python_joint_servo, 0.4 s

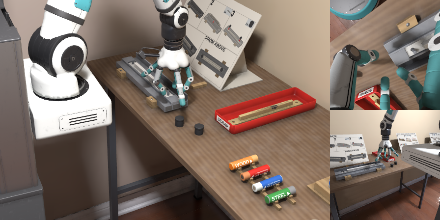R joints -21 23 125 1 32 11, 453 155 956, 0 0 -100, 98 18 0, 46, tips 0 -31 146, 111 -36 131, 18 25 147, -18 25 146, -112 -36 130. Torso joints 755. Camera -212 -1262 1812, 35 78 -51, 92 -40 2
arm.servo_j([-0.371, 0.404, 2.183, 0.011, 0.553, 0.183])
arm.gripper.move(0.046)
arm.move_thumb(0.000, -0.031, 0.146)
arm.move_index(0.111, -0.036, 0.131)
arm.move_middle(0.018, 0.025, 0.147)
arm.move_ring(-0.018, 0.025, 0.146)
arm.move_little(-0.112, -0.036, 0.130)
torso.move(0.755)

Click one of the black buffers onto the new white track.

arm.servo_j([-0.217, 0.412, 2.251, 0.001, 0.477, 0.018])
arm.move_thumb(0.000, -0.030, 0.146)
arm.move_index(0.113, -0.037, 0.130)
arm.move_middle(0.019, 0.026, 0.147)
arm.move_ring(-0.018, 0.026, 0.146)
arm.move_little(-0.113, -0.036, 0.129)
